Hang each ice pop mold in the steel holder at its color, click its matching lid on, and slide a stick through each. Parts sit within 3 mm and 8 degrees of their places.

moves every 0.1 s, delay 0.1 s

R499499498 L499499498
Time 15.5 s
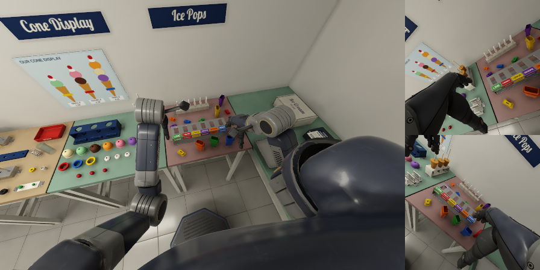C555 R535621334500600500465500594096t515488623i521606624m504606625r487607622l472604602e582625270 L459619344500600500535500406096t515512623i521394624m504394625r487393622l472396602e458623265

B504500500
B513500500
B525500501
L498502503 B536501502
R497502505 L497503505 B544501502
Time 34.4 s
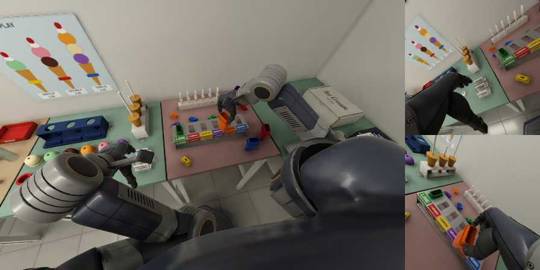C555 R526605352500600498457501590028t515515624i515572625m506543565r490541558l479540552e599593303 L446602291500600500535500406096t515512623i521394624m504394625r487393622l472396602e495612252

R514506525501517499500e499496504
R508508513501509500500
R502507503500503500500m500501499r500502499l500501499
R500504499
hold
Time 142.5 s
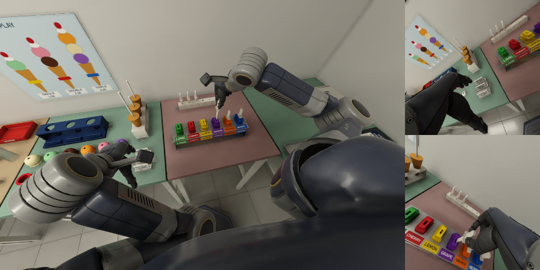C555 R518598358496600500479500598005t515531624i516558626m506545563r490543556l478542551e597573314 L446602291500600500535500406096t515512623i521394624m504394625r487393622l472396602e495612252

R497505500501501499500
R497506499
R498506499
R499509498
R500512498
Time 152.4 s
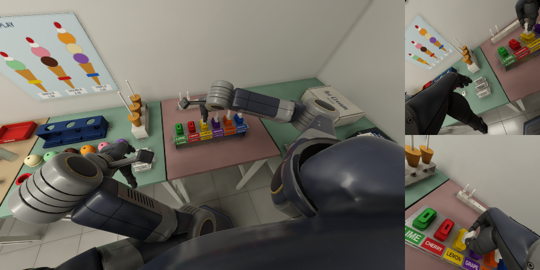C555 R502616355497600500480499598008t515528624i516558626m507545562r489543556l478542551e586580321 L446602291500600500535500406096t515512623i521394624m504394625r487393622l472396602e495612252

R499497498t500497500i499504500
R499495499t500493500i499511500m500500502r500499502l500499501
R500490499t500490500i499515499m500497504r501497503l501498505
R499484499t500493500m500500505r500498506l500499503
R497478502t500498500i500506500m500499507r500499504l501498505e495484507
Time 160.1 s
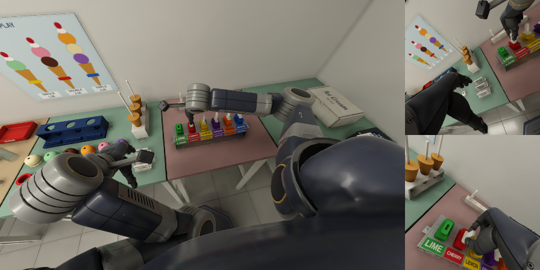C555 R488617352498600499482500598006t516530624i517557626m507546563r490543555l478542551e571577330 L446602291500600500535500406096t515512623i521394624m504394625r487393622l472396602e495612252

Rt500502499i500497499
R499499499t500499500i500501500
Rt501498500i501502500
R500498499t501497500i500503500
R500497499t501496500i500504500
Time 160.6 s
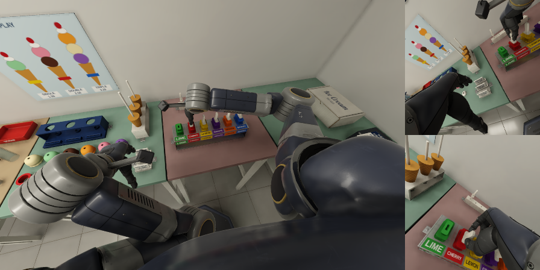C555 R488616352498600499482500598010t516528624i517559626m507546563r490543555l478542551e571577330 L447602291500600500535500406096t515512623i521394624m504394625r487393622l472396602e495612252

R500495499t499489500i499515500m500498504r500498504l501498503
R499490498t499491501i499514500m500497505l500499503
R499484499t499496501m500500506r500498507l500499504
R498480503t499500500m500500506r500500504
R496480510m500500506r500500502l501498504
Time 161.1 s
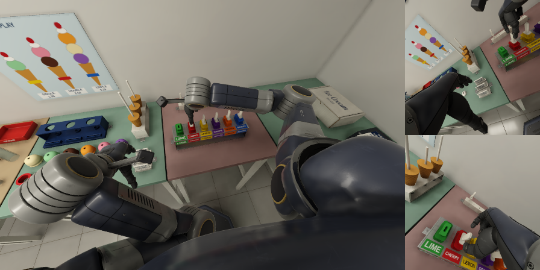C555 R487610353498600499482500598025t515519625i516574626m507544570r490541562l478541555e570574331 L447602291500600500535500406096t515512623i521394624m504394625r487393622l472396602e495612252

R491486525r500500502e491488505
R486494540500499499500r500500502l501499503e487490506
R483499551r500500502e482495506
R481503556501499500500r500500502e478497506
R480506558501498500500l500500501e473499506
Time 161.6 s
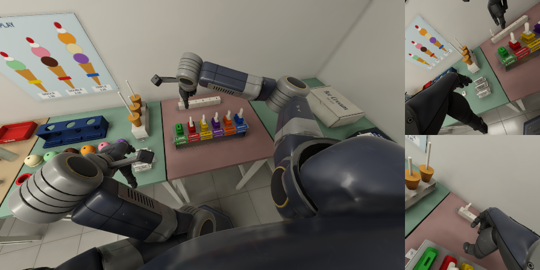C555 R480607376499600499481501598024t515519624i515574626m507543574r490541565l479539559e562570335 L447602291500600500535500406096t515512623i521394624m504394625r487393622l472396602e495612252

R480508558r500499501e467499506
R481510556502499500500e463499505
R482513553502499499500e460500502
R487517540e466502500
R492519525
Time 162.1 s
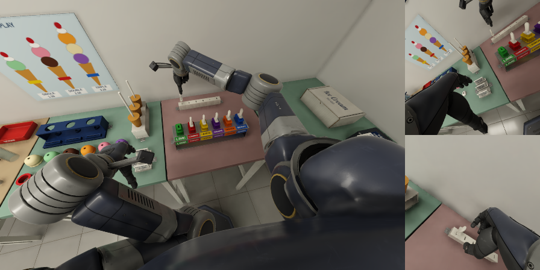C555 R471614405500600499478501598024t515519624i515574626m507543574r490540566l478539560e543569336 L447602291500600500535500406096t515512623i521394624m504394625r487393622l472396602e495612251

R496516512
R499510503
R500504499
hold
hold
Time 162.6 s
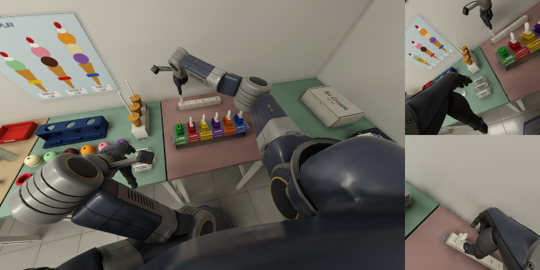C555 R470619409500600500478500598024t515519624i515574626m507543574r490540566l478539560e539571336 L447602291500600500535500406096t515512623i521394624m504394625r487393622l472396602e495612252

hold
hold
R500507498t500505500i500494500
R500515498
R499518498501500500500i500494500
R499516498t500503500i500494500
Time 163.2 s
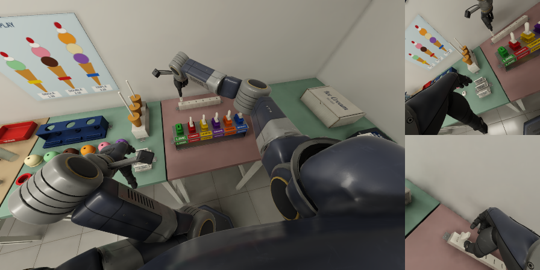C555 R470624408500600500478500598017t515524624i516569626m507543574r490540566l478539560e539574336 L447602291500600500535500406096t515512623i521394624m504394625r487393622l472396602e495612252

R500512498t500503500i500494500
R500507499t500504500i500494500
R500503499t500504500i500494500
Rt500504500i501494500
Rt500504500i501494500
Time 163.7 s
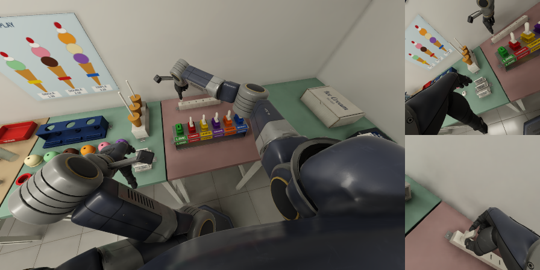C555 R470628408500600500478500598007t515529624i516559626m507543574r490540566l478539560e539576335 L447602291500600500535500406096t515512623i521394624m504394625r487393622l472396602e495612252

Rt500504500i501493500
Rt500502499i500496498
R500498498t500507498i501492496m500500498r500500498l501500498
R500493498t501511497i502490496m500500497r500500497
R500486499m500500497r500500497l501501497
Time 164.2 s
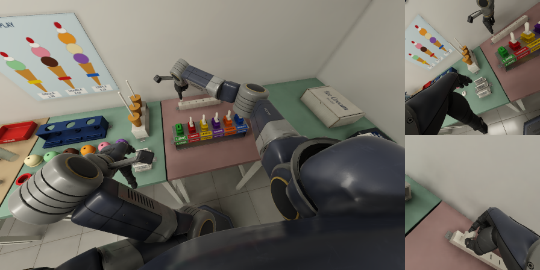C555 R470627408500600501478499598005t515530624i516557625m507543572r490540564l479539558e539576335 L447602291500600500535500406096t515512623i521394624m504394625r487393622l472396602e495612251

R500480499i501490497m500500497r500500497
R500476497m500500497r500500497l501500497
R500475491m500500497r500500497l500500498e506487502
R501476483
R503475468500500501500m500500497r500501497l500500498
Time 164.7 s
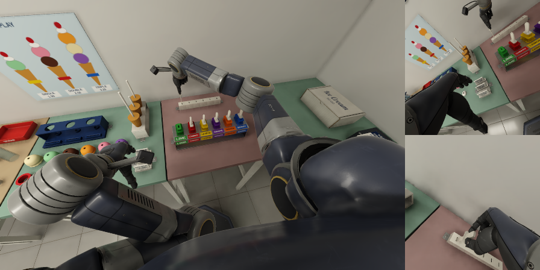C555 R470615405500600501478499598005t515530624i516557626m507544568r490540560l479540555e543570336 L447602291500600500535500406096t515512623i521394624m504394625r487393622l472396602e495612252

R503475453
R504476445m500500497r500501498l500501498e525494499
R504478442499501501500e521492499
R504480441499501501500m500501498r500501498l500501499e516494499
R504481441499500501500e511495499
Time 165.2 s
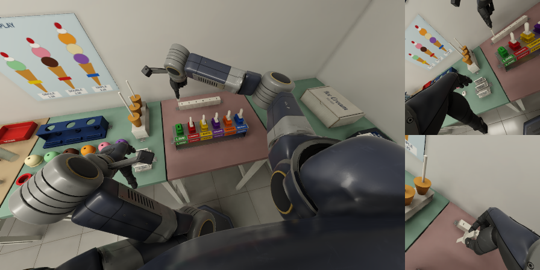C555 R472603376497600501479498598005t515530624i516557626m507544564r490541557l478541552e555567336 L447602291500600500535500406096t515512623i521394624m504394625r487393622l472396602e495612252

R504482441e506493500
R504485443499500501500r499502499l500501499e501495500 Le500500500
R503492454e497498500
R502498466e495500500
R500503480e496502500
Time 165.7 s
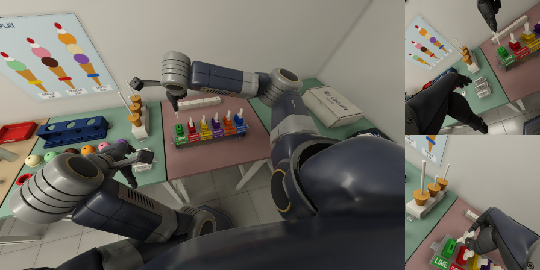C555 R474598350496600501479498598005t515530624i516557626m507545563r490543556l478542551e557566336 L447602291500600500535500406096t515512623i521394624m504394625r487393622l472396602e494612251

R499505492499500500500 Le501500503
hold
hold
hold
R500500498
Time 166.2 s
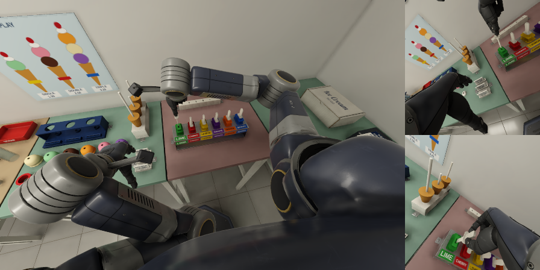C555 R474598348496600500479499598005t515530624i516557626m507545563r490543556l478542551e556566336 L447602291500600500535500406096t515512623i521394624m504394625r487393622l472396602e495612252

hold
hold
hold
R498502500501501499500
R497504500501501498500
R498505500
